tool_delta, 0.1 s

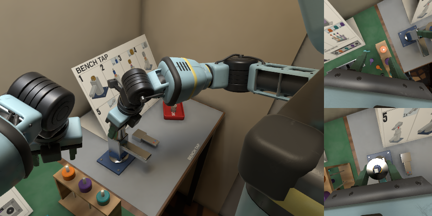R -98 517 524, -30 93 19, 53 1 84, 48. L -204 420 328, -20 95 25, 92 9 37, 62. Base. Camera 654, 5 62 78, 100 -9 0

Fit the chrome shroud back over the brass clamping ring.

R495499512500500500490 L500500500 B500500500
